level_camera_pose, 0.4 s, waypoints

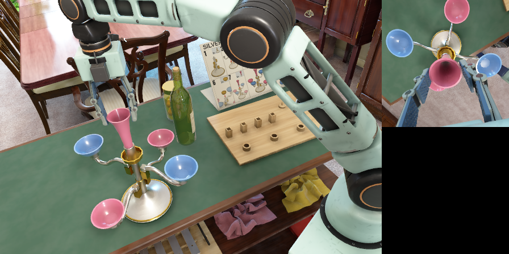R -231 451 601, -1 100 0, 99 1 11, 60. Base. Camera 819, -7 65 76, 99 10 0
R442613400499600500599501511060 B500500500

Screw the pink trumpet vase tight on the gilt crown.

R442613400499600501597501477055
